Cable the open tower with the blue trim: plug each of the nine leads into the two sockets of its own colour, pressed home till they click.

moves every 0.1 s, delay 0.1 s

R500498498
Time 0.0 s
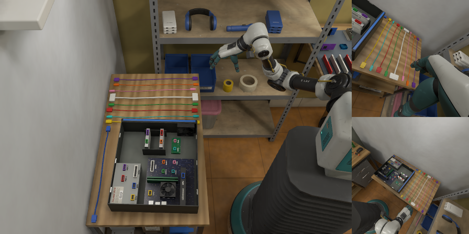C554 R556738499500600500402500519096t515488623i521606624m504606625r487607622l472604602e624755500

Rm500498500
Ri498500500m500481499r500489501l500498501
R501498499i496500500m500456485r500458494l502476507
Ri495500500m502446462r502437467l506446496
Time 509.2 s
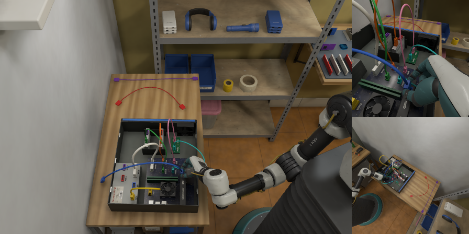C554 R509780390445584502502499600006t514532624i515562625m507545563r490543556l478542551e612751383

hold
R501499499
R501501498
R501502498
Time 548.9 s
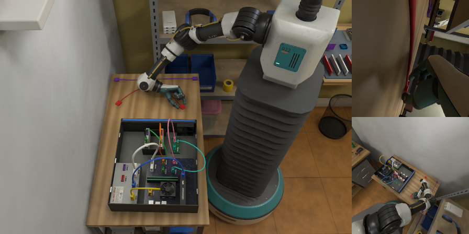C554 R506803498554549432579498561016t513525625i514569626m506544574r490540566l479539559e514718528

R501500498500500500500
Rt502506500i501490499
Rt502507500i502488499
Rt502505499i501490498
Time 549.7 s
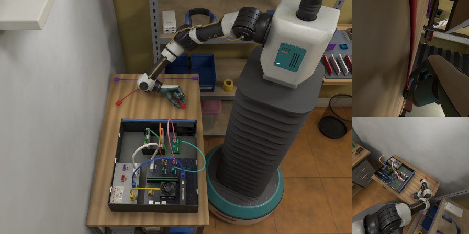C554 R507802498555549432579497562008t513531625i515565627m506544572r490540564l479539558e514718527

Rm500500497r500500497l501501498
hold
Rm500500497r500500497l500500498
R501498499500500500500
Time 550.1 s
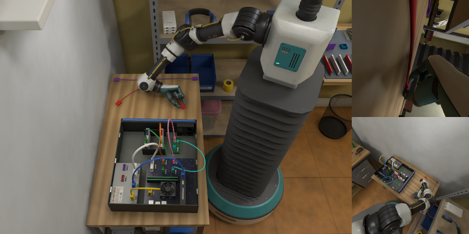C554 R507802498555549432579497562008t513531625i515565627m507544569r490540561l479540555e514718527

R501497498m500500497r500501497l500500498
R500496498500500501500
R500492498t501510498i501487497m500500497r500501498l500501498
R501488499t501507498i501490498m500501499r500502499l500501499
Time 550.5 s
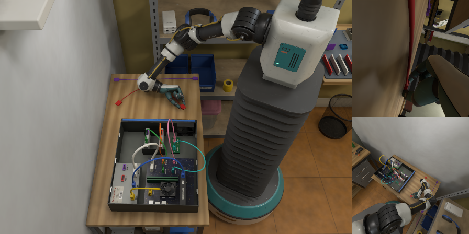C554 R506802498555549432579498562009t514530625i515564627m507544566r490541558l479540553e514718528

R501485500i501491498m500500501r500501501l500501501
R501484499t501509498l500500502
R501488499m500500502r500499502
hold
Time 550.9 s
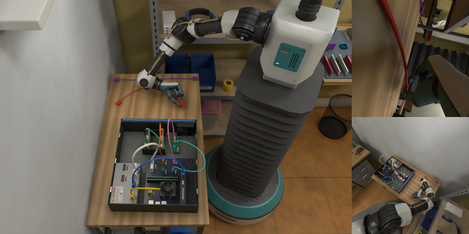C554 R507797498554549432579498562010t514529625i515564627m507544566r490542559l478541553e511712531

hold
hold
R514498500501494501500t501511497i502490497
R527498502501487503500i502489497
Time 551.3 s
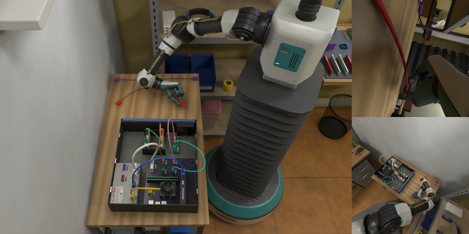C554 R507796498555549432578498562010t514529625i515564627m507544567r490541559l478541554e511710532

R532497503501483503500t501512497m500500499r499501499
R529497505502483503500
R525499506502483502500l501500499
R522501507502482502500
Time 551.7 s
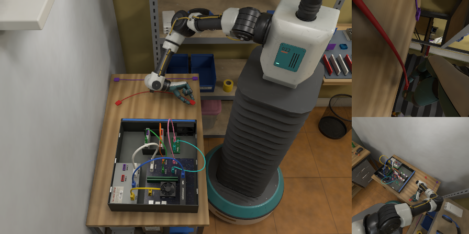C554 R520796501567553448562499578009t514530625i516564627m507544566r490542559l478541554e511706536

R521503508502482502500
R521504508502482503500
R523507508502483505500
R524509507503484507500
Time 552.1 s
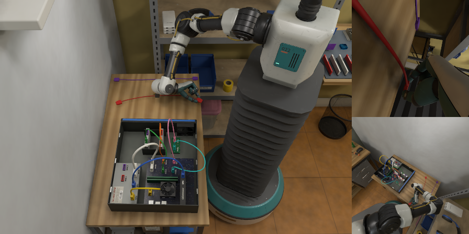C554 R528798505576556467540499592009t514530625i516564627m507544566r490542558l479541553e515708538

R527512506503486508500
R527513504503487509500t501508498i501492498
R519509502502492506500t500503499i500497499
Rt500499500i500501500
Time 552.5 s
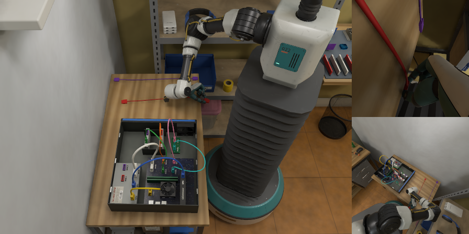C554 R539804509574566484522499598010t514529625i516564627m507544566r490542558l479541553e526716542

Rt500497500i500503500
Rt500495500i500505500
Rt501490500i500510499m500500502r500500502l500499502
Rt501494500i500506499m499501504r500501503
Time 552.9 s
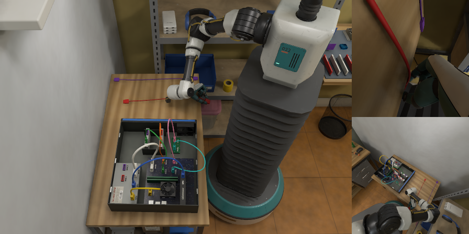C554 R539805509573566485521499598016t514525625i515568627m507544566r490542558l479541553e529718543

Rt501498499m499499507r500498506l501498503
Ri500499499m500499505r500498505l501498503
Rm500500502
Rm500500502r500500502l500500502
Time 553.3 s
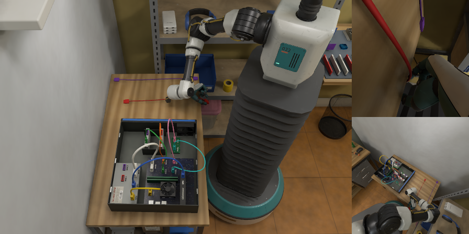C554 R539805509573566485521499598022t515521624i516573625m506544572r490540565l479538557e529718543

R500500499
hold
R501500499l500501501
hold
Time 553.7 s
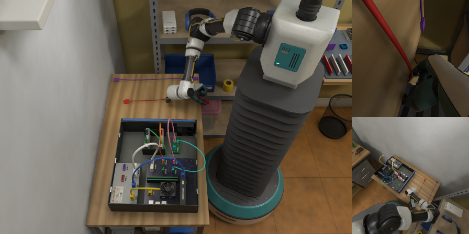C554 R539805509573566485521499598022t515521624i516572625m506543574r490540566l479538558e530718543

hold
hold
hold
hold
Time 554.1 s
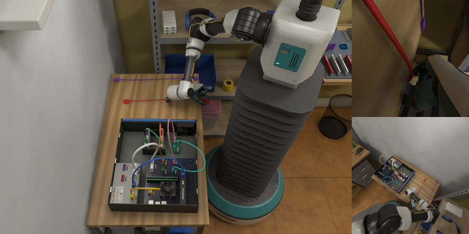C554 R539805509573566485521499598021t515521624i516572625m506543574r490540566l478539559e530719543

R500499499
hold
hold
R500499498
hold
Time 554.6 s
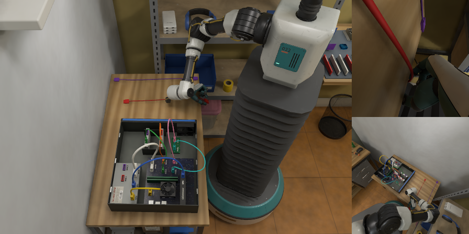C554 R539805509573566485521499598021t515521624i516572625m506543574r490540566l478539559e530719543

R501499499500499501500
R502499500501497506500
R502499500502495511500
R502499500502495514500
